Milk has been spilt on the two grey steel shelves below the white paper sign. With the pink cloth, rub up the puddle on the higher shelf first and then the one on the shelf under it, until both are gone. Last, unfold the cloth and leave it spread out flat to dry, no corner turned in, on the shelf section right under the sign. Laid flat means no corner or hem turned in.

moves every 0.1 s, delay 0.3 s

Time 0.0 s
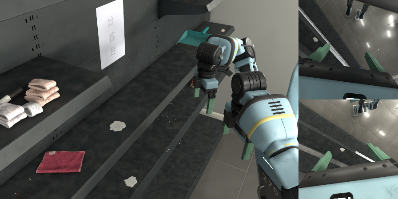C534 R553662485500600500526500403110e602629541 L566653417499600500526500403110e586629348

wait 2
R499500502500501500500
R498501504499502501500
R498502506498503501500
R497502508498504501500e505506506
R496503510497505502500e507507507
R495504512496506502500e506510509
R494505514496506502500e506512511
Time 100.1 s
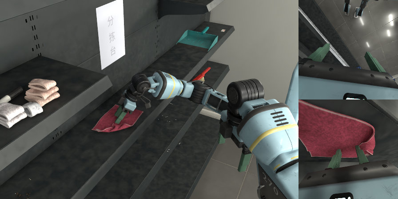C534 R463706518447585493513500401051e562685544 L561653406499600500526500403110e588629340

R502501488
R501500493
hold
hold
hold
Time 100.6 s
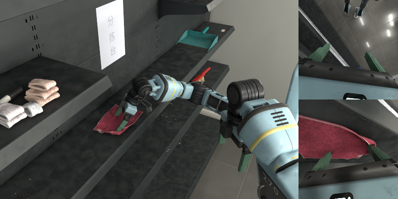C534 R464706511447585494512500401110e560685543 L561653406499600500526500403110e588629340

hold
hold
R500499500
R500492500
R499483502499500499500
R499479508
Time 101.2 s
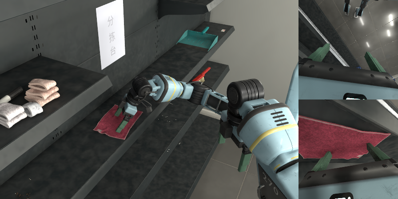C534 R464706510447585494513500401110e560685543 L561653406499600500526500403110e588629340

R498480513
R498485514
R498489511
R499495506
hold
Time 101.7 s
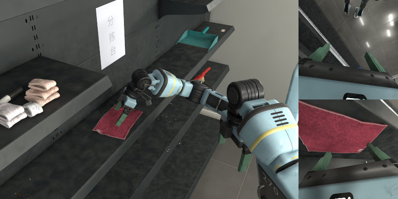C534 R464698514448585493513499401110e559682541 L561653406499600500526500403110e588629340

hold
R500500500
R500500501500500500490
R500500502499504499500
R501500503497508498500
R502500505495512497500
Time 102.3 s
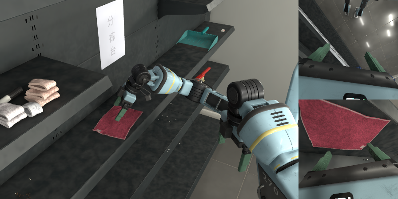C534 R463695517448585493513499401110e558681541 L561653406499600500526500403110e588629340

R503500507494516496500
R503501507494517495500
R503501507494517495500
R503501507494517495500
R503501507494518495500
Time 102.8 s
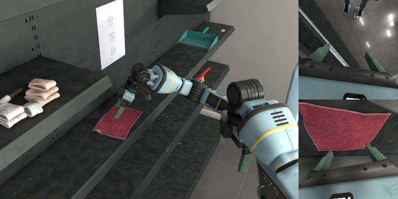C534 R464695519451587496495492400100e558681541 L561653406499600500526500403110e588629340

R503501507494517495500
R503500507493517495500
R503500507493517496500
R503501507494517496500
R504501506494517495500
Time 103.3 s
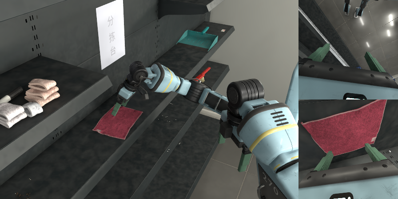C534 R466696523459591500462483409100e556680539 L561653406499600500526500403110e588629340

R504500506494517495500
R503500507494517495500
R503501506494517495500
R503501506494517495500
R503500506493517495500
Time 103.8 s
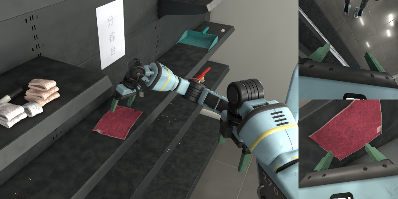C534 R468696526467594501433477429100e554679537 L561653406499600500526500403110e588629340

R503500506493517495500
R503501506494517495500
R503501506494517496500
R504500506494517496500
R504500506494517495500
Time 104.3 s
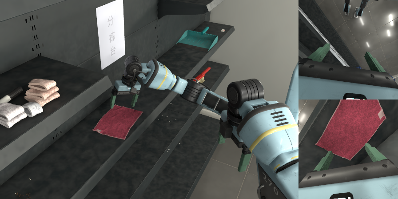C534 R470696530476597499412477458100e552677534 L561653406499600500526500403110e588629340

R503500506494517495500
R502501506494517495500
R503502506494517495500
R503503506494517495500
R502504506493517496500
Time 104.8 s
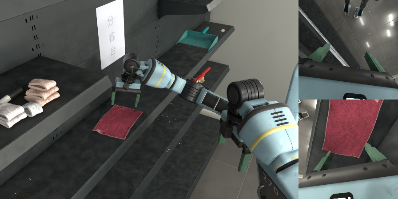C534 R472696533483598494402483491100e550676532 L561653406499600500526500403110e588629340

R502506506493517496500
R502509507494517495500
R502511506495515495500
R501513505496512497500
R501516503497508498500
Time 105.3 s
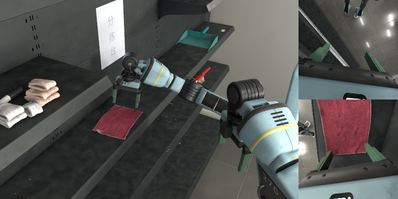C534 R473698536488598486403492525100e549675530 L561653406499600500526500403110e588629340

R500516502
R500510500
hold
R500501500
hold
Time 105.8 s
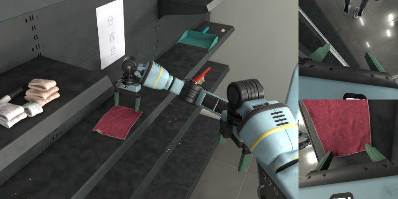C534 R474706538491598482410500543100e549678531 L561653406499600500526500403110e588629340

hold
R499501499500501500500
R498502496
R495502493
R493503491
R494503494500500500500
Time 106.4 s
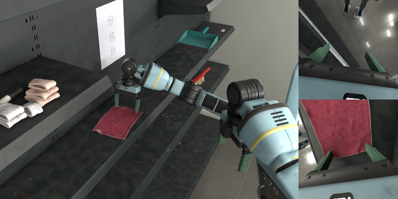C534 R474707538491598482410500544100e550679532 L561653406499600500526500403110e588629340

hold
hold
hold
R500496500500500500510
R501491500500499501500
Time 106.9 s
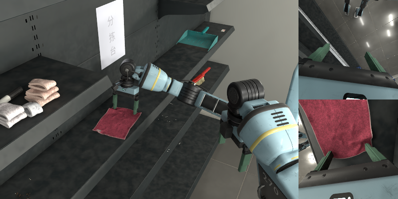C534 R472707535491598481410500544100e548678529 L561653406499600500526500403110e588629340

R507492501500493501500
R514496503500488501500
R510502502500492501500
R503507500500497500500
R498509497
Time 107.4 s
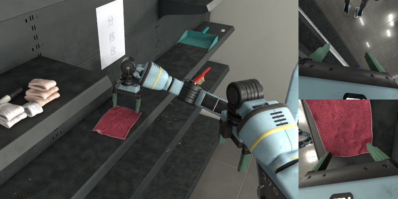C534 R474705536492598481407500537110e549677530 L561653406499600500526500403110e588629340

R498508497
R499504498
hold
hold
R499503500
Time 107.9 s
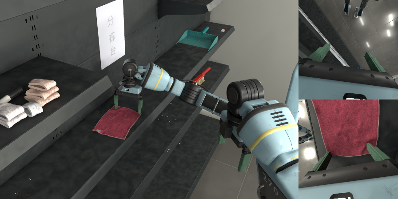C534 R476707535493598480405500532110e551680533 L561653406499600500526500403110e588629340

R500503501
R502503508500502501500
R505503516500503501500
R510503526500503501500
R513503533500504500500
R515503536500504500500
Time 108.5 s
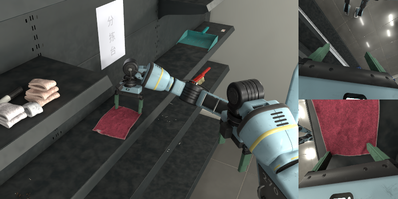C534 R476707537493598480406500534110e551680533 L561653405499600500526500403110e588629340

R515503535501504501500
R516503535501504501500
R516503534501503500500
R515503531501502500500
R513503526501502501500
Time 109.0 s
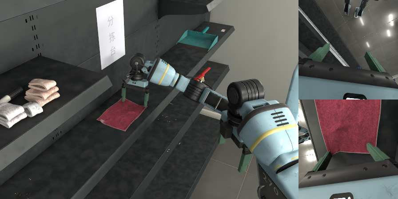C534 R484707553491598480408500540110e557680539 L561653406499600500526500403110e588629340

R510503521
R507503515501501500500
R503503510
hold
hold
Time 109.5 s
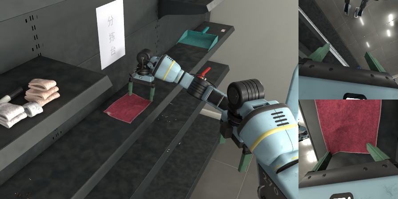C534 R491707565491598480410500543110e561679543 L561653406499600500526500403110e588629340

R500503502
hold
hold
R500495501
R499490501
R497485496
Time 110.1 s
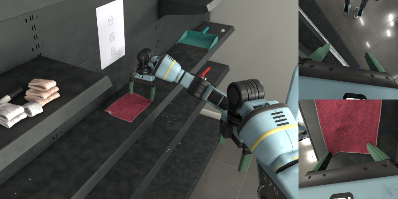C534 R492707566491598481410500544110e561678544 L561653406499600500526500403110e588629340

R495482490
R495487492
hold
hold
hold
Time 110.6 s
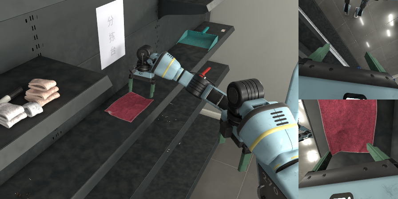C534 R491701565490598481410500544110e559675541 L561653406499600500526500403110e588629340

hold
R500500499
R497500495
R491501487499501500500
R484501477499501501500
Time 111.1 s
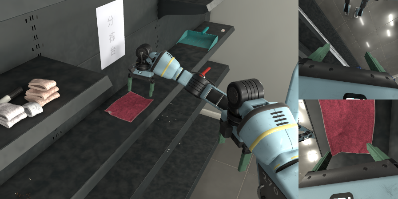C534 R490700564491598481410500544110e559674540 L561653406499600500526500403110e588629340

R478501469499501501500
R474501464499501500500
R473501463498501500500
R474500463498502501500
R474500463
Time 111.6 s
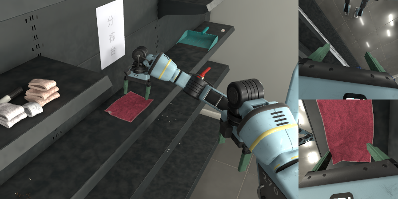C534 R484700555489597480411499545110e555675537 L561653406499600500526500403110e588629340

R474502464499501501500
R473503464499501501500
R478507469499501501500
R485511477
R491513488
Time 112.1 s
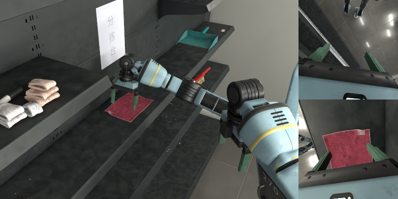C534 R469701535488597478412500547110e545672523 L561653406499600500526500403110e588629340

R495511494
R498507497
hold
hold
R500501500
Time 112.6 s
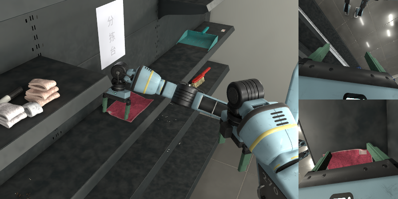C534 R461706524487597477412499548110e540671514 L561653406499600500526500403110e588629340

hold
R500497500
R500491500
R502489502
R504493506
R504501508
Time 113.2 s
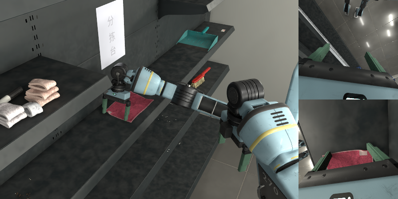C534 R461706524487597477412500548110e540672514 L561653406499600500526500403110e588629340

R502507504
R500510501
R499509499
R500506499
hold
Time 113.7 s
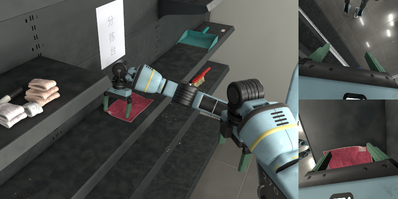C534 R463705526487597477412499548110e541672516 L561653406499600500526500403110e588629340

hold
hold
R500491499
R501480497501500501500
R505476494503499502500
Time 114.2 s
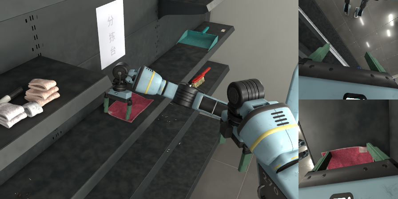C534 R463707526487596477412500548110e541674518 L561653406499600500526500403110e588629340

R509479492505498503500
R511481491505498503500
R512482488506498503500
R515484483508497505500
R519485479510496506500
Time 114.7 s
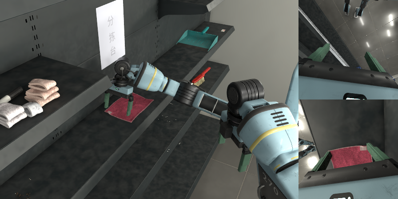C534 R465698523485597481412495547110e543673522 L561653406499600500526500403110e588629340

R522486476512495507500e514502519
R524486474513495508500e515495518
R525486473514494508500e512493513
R524485473514494508500e509489508
R523485473514495508500e506486504
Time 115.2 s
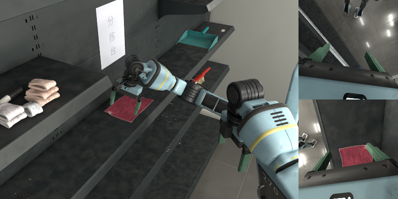C534 R473689514476597497410479539110e550676532 L561653406499600500526500403110e588629340

R523484474513495508500e505484502
R521486476512495507500e504482500
R518487479510495506500e503480498
R514491484508497504500e502483498
R510493489506498503500e501487497
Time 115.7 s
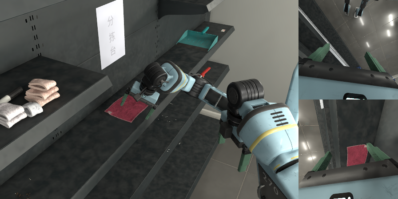C534 R486681499460590519413456521110e555670536 L561653406500600500526500403110e588629340

R505496493e502491498 Le502498499
R502500497501499500500
hold
hold
hold
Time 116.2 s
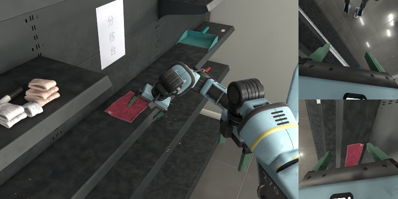C534 R493676491451583528416447510110e557662535 L561653406499600500526500403110e589628339

hold
hold
hold
hold
hold
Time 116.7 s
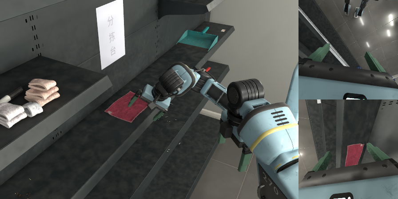C534 R493676491452583528415447509110e556662535 L561653406499600500526500403110e589628340

hold
hold
hold
hold
hold
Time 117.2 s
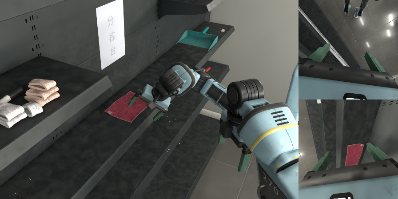C534 R493676491452583528415448509110e556662535 L561653406499600500526500403110e589628339

done
